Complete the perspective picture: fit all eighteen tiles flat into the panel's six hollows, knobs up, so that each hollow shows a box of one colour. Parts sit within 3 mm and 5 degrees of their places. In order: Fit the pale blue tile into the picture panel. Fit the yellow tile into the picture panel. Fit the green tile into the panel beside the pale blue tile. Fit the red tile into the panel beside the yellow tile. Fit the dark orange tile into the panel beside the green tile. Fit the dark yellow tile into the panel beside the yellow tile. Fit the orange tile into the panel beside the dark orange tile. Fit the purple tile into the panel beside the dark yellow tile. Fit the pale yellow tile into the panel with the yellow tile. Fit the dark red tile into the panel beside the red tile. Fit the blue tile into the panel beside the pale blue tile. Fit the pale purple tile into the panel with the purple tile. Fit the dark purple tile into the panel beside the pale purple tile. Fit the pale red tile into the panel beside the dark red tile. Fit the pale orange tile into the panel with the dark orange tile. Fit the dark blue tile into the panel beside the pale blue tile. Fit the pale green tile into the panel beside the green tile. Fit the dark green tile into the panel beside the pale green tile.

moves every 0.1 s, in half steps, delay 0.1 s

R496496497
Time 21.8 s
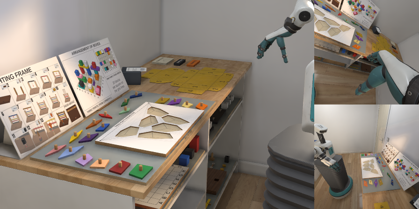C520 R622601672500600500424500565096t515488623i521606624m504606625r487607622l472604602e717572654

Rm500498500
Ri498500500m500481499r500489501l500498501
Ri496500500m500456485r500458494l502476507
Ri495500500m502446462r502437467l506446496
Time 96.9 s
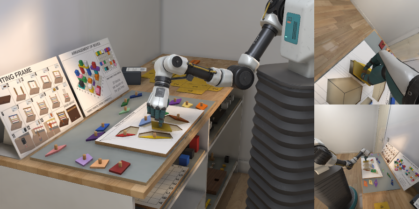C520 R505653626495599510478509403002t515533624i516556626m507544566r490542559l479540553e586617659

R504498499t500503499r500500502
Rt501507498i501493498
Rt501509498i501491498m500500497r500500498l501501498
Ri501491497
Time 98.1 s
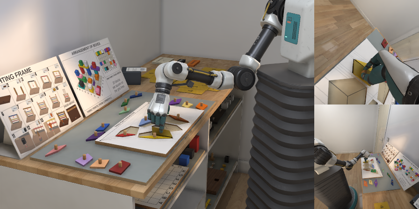C520 R506660626495599510477508403002t516533624i516556626m507544565r490542558l479541553e588618660

R505500496493500496500t500503499m500500503r500499503
R501502504486500496500t500502499i500498499m500500503l501499502
R500504506484500494500m500500503r500499502l501499502
R500504506484500496500r500499502
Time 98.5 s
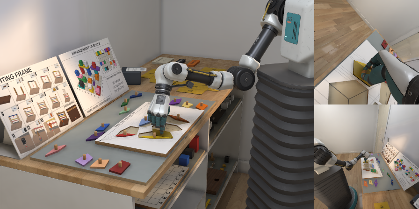C520 R506661625497600505478504403002t515533624i516556626m507544568r490541561l479540555e587619661

R501502504491500497500t501505499i501495499
R504500501t501509498i501492498m500500499r499501499l500501499
Ri501491497m500500497r499500497l500501498
Rr500500497
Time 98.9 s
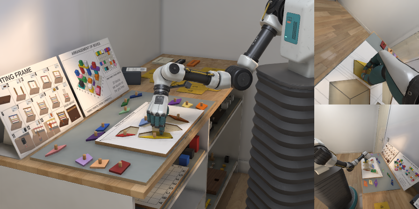C520 R506662626500600497478497403002t515533624i516556626m507544570r490541562l479540556e586619665

Rt501506499i501493498m500500497r500501497l500501498
Rt501505499i501495499r500501499
Rt500502499i500498499m499500500
R502498499t500500499i500499500m500500501r500499501l500499501
Rt500498500i500502500
R502496499t500496500i499504499
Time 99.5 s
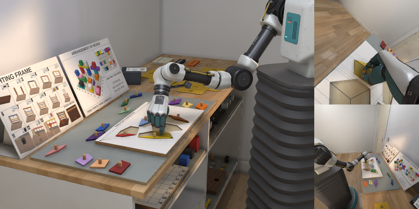C520 R506662626500600497478497403003t515533624i516557626m506544567r490541559l478541553e586620665

R502486499t500490500i499513499m500500502r500500502l500500502
R502468499i499513499r500500503l501499502
R506458507500504500500t500496500i500508500m499501503r500500503l501499503
R513460521500512500500i500502500m499501503r500500503l501499503
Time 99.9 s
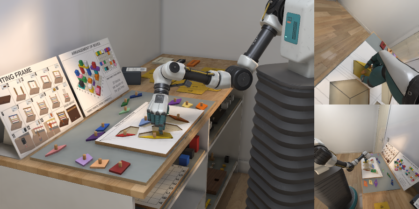C520 R506660626500600497478497403016t515524624i515567625m507544568r490541561l478540556e586619665

R522472544500524500500m500500502l500500502
R528486565501536502500m500500502r500500502l500500502
R537496581500546500500m500500502r500500502
R542498590502552499500
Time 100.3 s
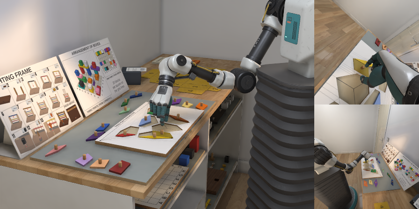C520 R510654634499600497462497407018t515524624i515570625m506544571r490540564l479539559e593625670

R543496594502554499500m500500502
R545498595502556499500
R547498594502558499500m500499501
R549498592501558498500m500499501
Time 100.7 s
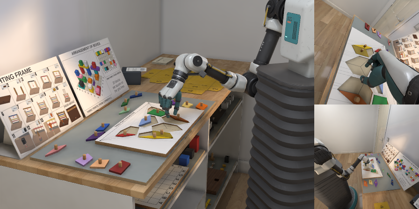C520 R518654654498600498430497428018t515524624i515570625m506544573r490540566l479539559e608633682

R549498594499560498500
R551498591500560500500
R552498589502562499500
R554498588501564498500
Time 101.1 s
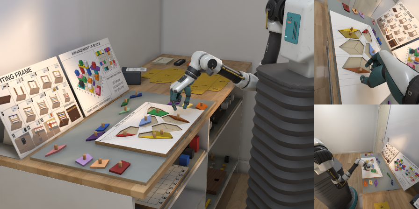C520 R528654674498600499407498463017t515524624i515570625m506543574r490540566l479539559e624635695

R555498586501566498500
R558498587501568498500
R560498586502568499500
R561498584502568499500
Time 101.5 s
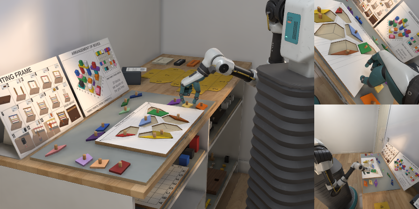C520 R540654692499600499400499509017t515524624i515570625m506543574r490540566l479539559e638633707

R559502578501566498500
R554506567501560498500
R540512551501548498500
R526518532501532498500
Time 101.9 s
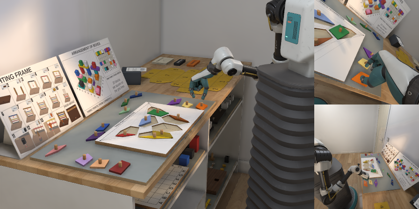C520 R552654709499600500415499552017t515524624i515570625m506543574r490540566l479539559e648628718

R515518514499518498500
hold
hold
hold
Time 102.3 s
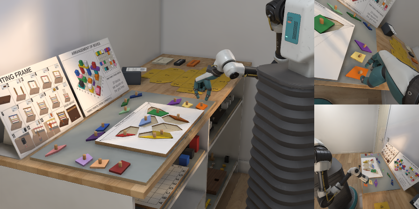C520 R556658713500600500424500565017t515524624i515570625m506543574r490540566l479539559e650626721

hold
hold
R496500495
hold
R497498497
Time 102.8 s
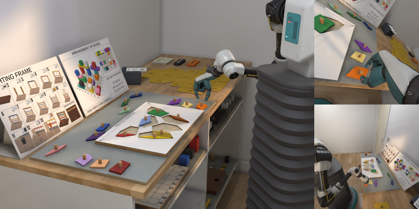C520 R556658713500600500424500565017t515524624i515570625m506543574r490540566l479539559e650626720

hold
hold
R497518497t500504500i500496500
R497536497t500510500i500490500
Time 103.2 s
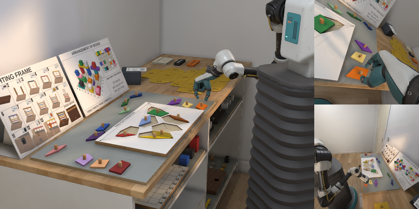C520 R556658713500600500424500565017t515524624i515570625m506543574r490540566l479539559e650626720

R497536497t500503500i500497500m500500499
R499522498t500502500i500497500m500501500
R499508498t500503500i501495500m500501500
Ri500496500m500500501
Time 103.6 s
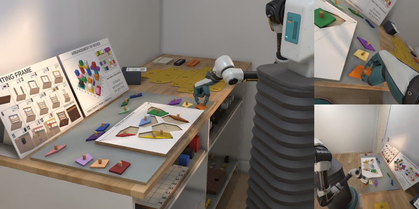C520 R555665713500600500424500565009t515530624i515564625m506544574r490540566l479539559e651627718

Rt500504500i500495500
Rt500501500i500499500
Rt500505499i501494499m500500498r500500499l500500499
R499496496t500508497i501491497m500500497r500500497l501500497
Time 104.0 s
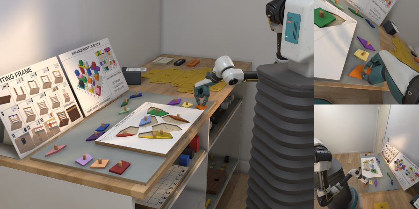C520 R555665713500600500424500565003t515533624i516559626m506544575r490540566l479539559e652627718

R499482496i501492497m500500497
R499464496502498499500t501508498i501492498m500500497r500500497l501501497
R493452492502494499500m500500497r500500497l501501497
R488450481502486499500m500500497
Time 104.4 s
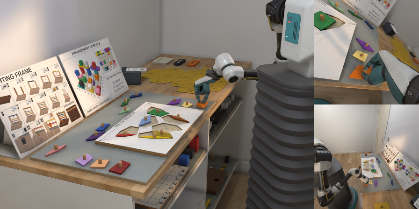C520 R555660713500600500423500564001t515535624i516557625m506544571r490540562l479540556e651627718

R475456459502472501500i501492497m500500497r500500497l500500498
R464466438503456503500
R455480420506442505500t501506499i501494498m500500497r500501497l500501498
R448490411506434505500t501507498m500500497
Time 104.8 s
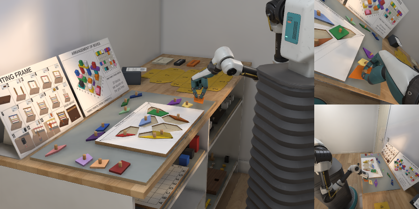C520 R550652704498600502411498545001t515535624i516557625m507544567r490540559l479540553e647630712

R444496406504430505500t501508498i501493498m500500497l500501499
R445498408502428506500t502507498i501493498m500501498r499501499
R447500407502428508500i501494498
R448500409502430508500t501505498i501495498r500501500
